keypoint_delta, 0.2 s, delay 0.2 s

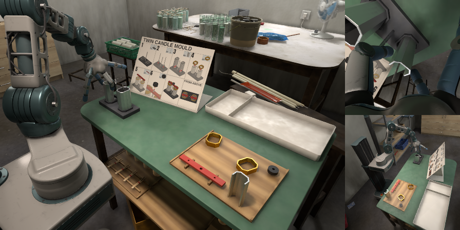R -310 490 994, 24 93 26, -73 0 68, 56, tips 0 -38 158, 123 0 138, 0 37 157, -123 0 139. Base. Camera 602, 0 55 83, 100 0 0

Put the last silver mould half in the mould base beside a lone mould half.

R504463478500502496493501503t500500500i500500500m500501500r500500500 B500500500
